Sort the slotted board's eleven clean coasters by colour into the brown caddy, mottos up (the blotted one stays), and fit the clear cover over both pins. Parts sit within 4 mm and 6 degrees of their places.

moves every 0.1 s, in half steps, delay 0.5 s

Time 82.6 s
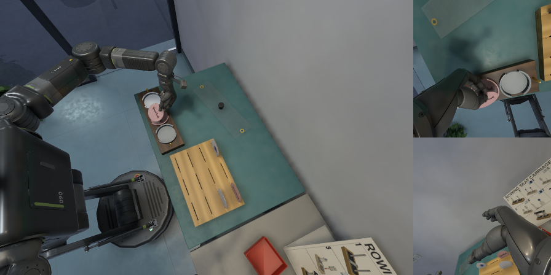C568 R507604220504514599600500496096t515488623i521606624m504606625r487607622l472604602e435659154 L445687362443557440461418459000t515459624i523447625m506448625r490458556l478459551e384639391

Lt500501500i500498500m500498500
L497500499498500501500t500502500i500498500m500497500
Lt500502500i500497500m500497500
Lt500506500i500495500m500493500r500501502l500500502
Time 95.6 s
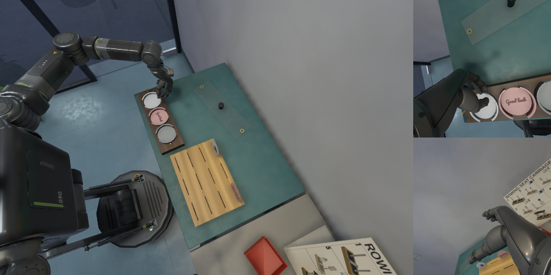C568 R507604221504514599600500496096t515488623i521606624m504606625r487607622l472604602e435659154 L445688380462580453443440444014t515467624i524439625m506439626r490460566l479461560e371632397

L562484418498506482500e552500477
L562484418500504481500e554502473
L561486416500504481500e554504470
L561488416500506481500e555502467
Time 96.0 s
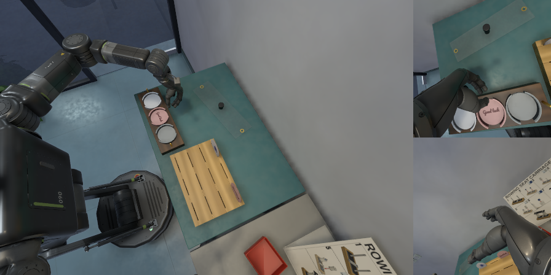C568 R507604220504514599600500496096t515488623i521606624m504606625r487607622l472604602e435659154 L460684363470584455434448447014t515467624i524439625m506439626r490460566l479461560e381632393

L562488418499506479500
L562490415499506479500
L561492416500504481500
L561492416500504481500
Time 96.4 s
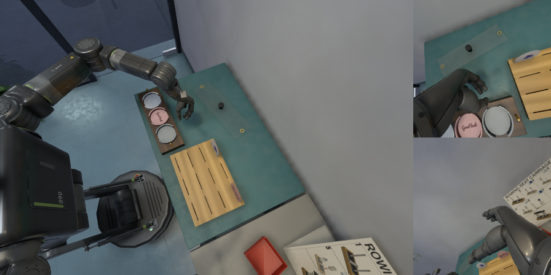C568 R507604220504514599600500496096t515488623i521606624m504606625r487607622l472604602e435659154 L474681345479587455425457450014t515467624i524439625m506439626r490460566l479461560e393632388

L561492416500506481500
L559494417498506482500e550502444
L559494415498504482500e550502437
L558494416500504481500e548502434
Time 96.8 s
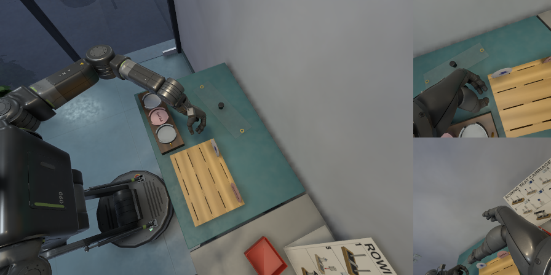C568 R508604220504514599600500496096t515488623i521606624m504606625r487607622l472604602e435659154 L488679327490589456418467453014t515467624i524439625m506439626r490460566l479461560e405634379

L559496415500504481500e546504428
L559498415499504484500e545506422
L559502415499504484500e542506417
L558506416499504487500e537502410
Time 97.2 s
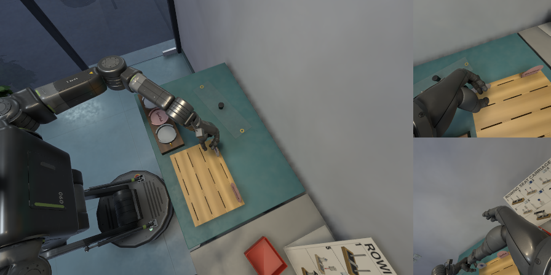C568 R508604220504514599600500496096t515488623i521606624m504606625r487607622l472604602e435659154 L502678309499590456413478457014t515467624i524439625m506439626r490460566l479461560e416635366

L555508420500504488500e534488405
L542512435e526488415
L528512454
L512510478
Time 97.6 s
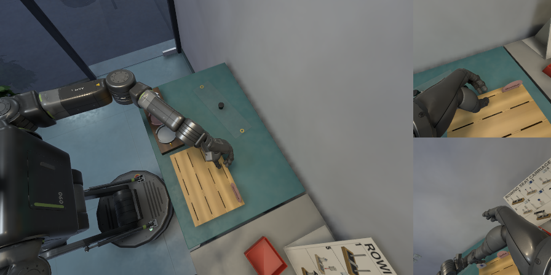C568 R508604220504514599600500496096t515488623i521606624m504606625r487607622l472604602e435659154 L516679290508589455409488460014t515467624i524439625m506439626r490460566l479461560e425636350

hold
L498498504
hold
hold
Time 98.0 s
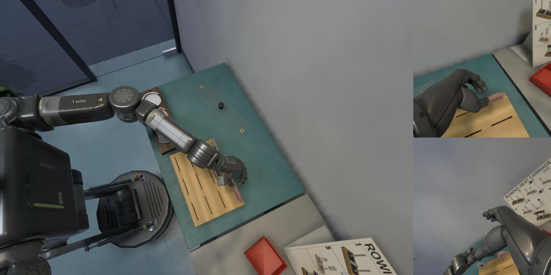C568 R508604220504513599600501496096t515488623i521606624m504606625r487607622l472604602e435659154 L526681276511589455408492462014t515467624i524439625m506439626r490460566l479461560e431634333

hold
hold
hold
hold
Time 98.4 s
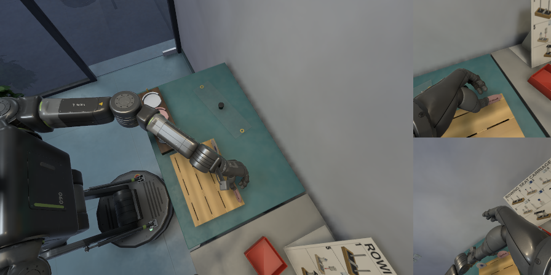C568 R507604221504514599600500496096t515488623i521606624m504606625r487607622l472604602e435659154 L526682275512588455408492462014t515467624i524439625m506439626r490460566l479461560e431635331

L500512496
L501528487t500497500i500501501m500504500
L501534483t500495500i500503501m500506500
L502528485t500495500i500504500
L501518490t500495500i500506500m500506500
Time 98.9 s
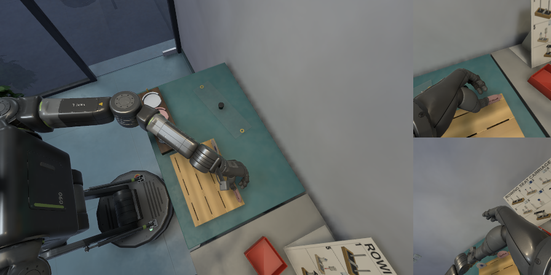C568 R507604220504514599600500496096t515488623i521606624m504606625r487607622l472604602e435659154 L526682275512589455408493462014t515467624i524439625m506439626r490460566l479461560e431635331

L498506497t500495500i500506500m500506500
Lt500495500i500506500
Lt500498499i500502499m500502499
Lt501491496i499504498m499504497r500500498l500499498
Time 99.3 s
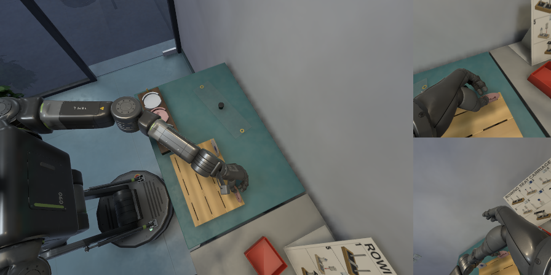C568 R508604220504514599600500496096t515488623i521606624m504606625r487607622l472604602e435659154 L527688271511589455408492462006t515463625i524441626m506444626r490460566l479461560e431638326

L498494501t501484493i498506496m499507495r500500497l500500497
L498476501t502483493i498507497m499508495l501500497
L496454505500498500500r500500497l501500497
L479444527500498507500r500500497
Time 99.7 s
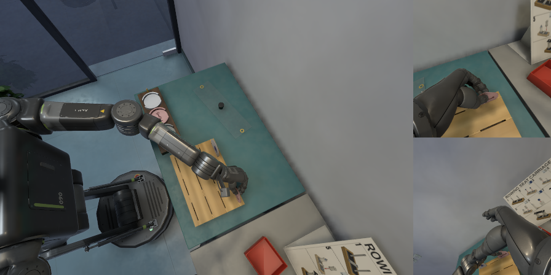C568 R507604220504514599600500496096t515488623i521606624m504606625r487607622l472604602e435659154 L527689271512589455408493462000t515461625i524446626m507447626r490460566l479461560e431639326

L460448552498498515500i498508497l500500498e495468563
L442462573495496522500t501485494r500500497l500500498e486474585
L430478583495496525500e476482593
L423490587496496527500r500500497l500499498
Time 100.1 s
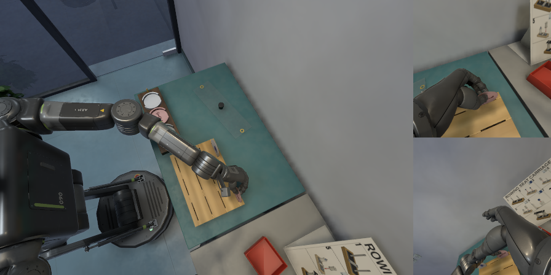C568 R508604220504514599600500496096t515488623i521606624m504606625r487607622l472604602e435659154 L527685271512589455408492461000t515459624i524446625m506448625r490460563l479461557e432637327

L423492587497496528500
L423494587495496529500
L421496588495496529500r499499498l500499498
L421500588496496531500
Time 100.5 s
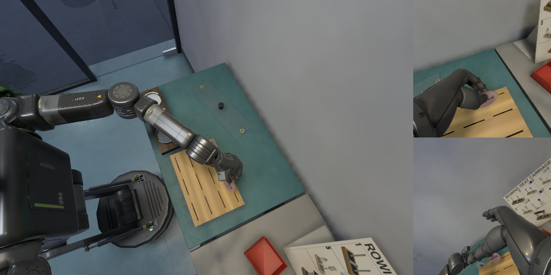C568 R507604220504514599600500496096t515488623i521606624m504606625r487607622l472604602e435659154 L516678284501588453411479459000t515459624i523447625m506448625r491460560l479461554e429632344

L423500587496496531500e458494560
L421502588496496531500r500498499l500499499e454494558
L421502588496496531500e453496553
L423506587496496531500e453500549
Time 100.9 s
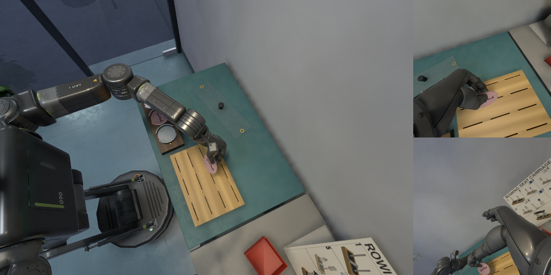C568 R507604220504514599600500496096t515488623i521606624m504606625r487607622l472604602e435659154 L500676303485585450419461457000t515459624i523447625m506448625r490460558l479460552e420631361

L421506588495496529500e452502547
L421508588495496529500e448502545
L423508587496496527500
L422510586496496527500
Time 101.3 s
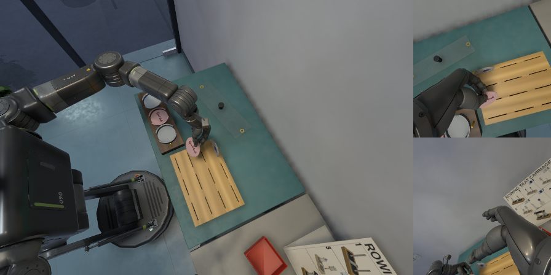C568 R507604220504513599600500496096t515488623i521606624m504606625r487607622l472604602e435659154 L483677320470579447431443455000t515459624i523447625m506448625r490458556l478458551e411631373

L422512586497496525500
L423516584496496524500
L426520581496498519500
L441524564498500511500
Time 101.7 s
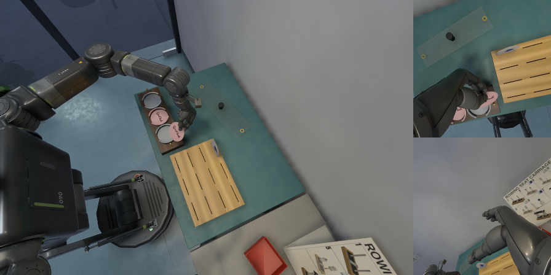C568 R507604220504514599600500496096t515488623i521606624m504606625r487607622l472604602e435659154 L467678339456569443445429455000t515459624i523447625m506448625r490458556l478458550e400631383

L459526543500500504500e463502516
L479516523
L493504507
hold
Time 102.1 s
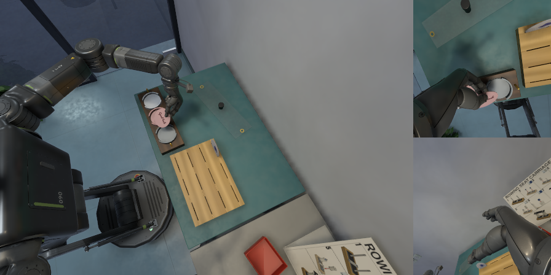C568 R507604220504514599600500496096t515488623i521606624m504606625r487607622l472604602e435659154 L450681356447560439459420456000t515459624i523447625m506448625r490458556l478458550e388633390

hold
L498498501
hold
L498506501498502501500
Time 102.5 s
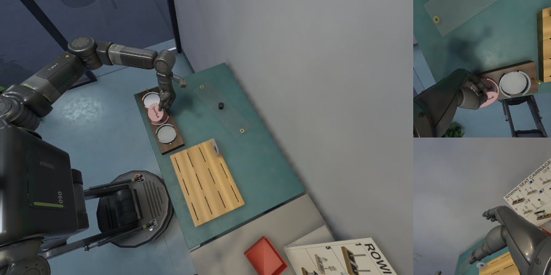C568 R507604220504514599600500496096t515488623i521606624m504606625r487607622l472604602e435659154 L445685362446559439461419456000t515459624i523447625m506448625r490458556l478458550e383633393

L501520502493504504500
L501532502489504509500
L501534502486502511500
L499532503486500511500t500492497i499504498m500504498
L499526503487500513500t501500500i500501500m500501500
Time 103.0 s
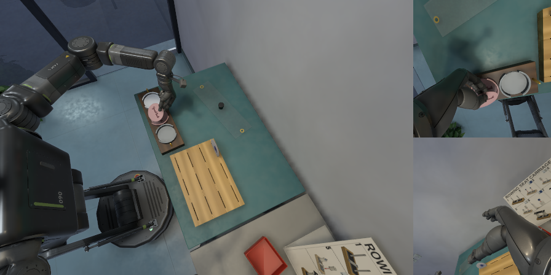C568 R507604220504514599600500496096t515488623i521606624m504606625r487607622l472604602e435659154 L445685362446559440461419456000t515459624i523447625m506448625r490458556l478458550e383633392

L499516503490500511500t500501500i500499500m500499500
Lt500501500i500498500m500498500
L497500499t500501500i500497500m500497500
Lt500502500i500497500m500497500
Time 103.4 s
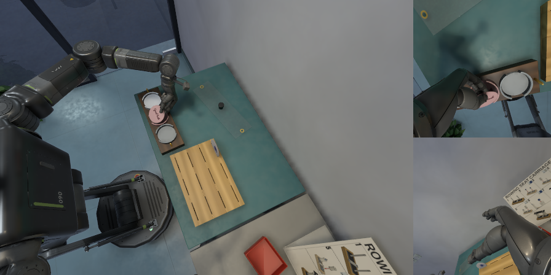C568 R507604220504514599600500496096t515488623i521606624m504606625r487607622l472604602e435659154 L445691362441549436466413464000t515459624i523447625m506448625r490458556l478458550e387638390

Lt500506500i500495500m500494500r500500503l500501503
Lt500505500m500494500r500501504
Lt500504500m500493500r500502507l501502506
Li500498500m500492501l500501503
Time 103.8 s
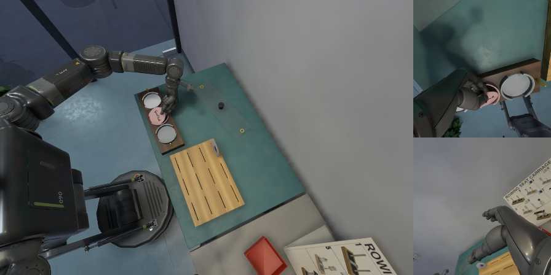C568 R508604220504514599600500496096t515488623i521606624m504606625r487607622l472604602e435659154 L445694362438542434471409469001t515461624i523445625m506446625r490458556l478458550e390640388

Lm500492502r500500504
L500500504507500493500m500491502r500500502l500500502
L504500510520500483500m501491503r500500502
L504500510527498476500m501491503r500500502
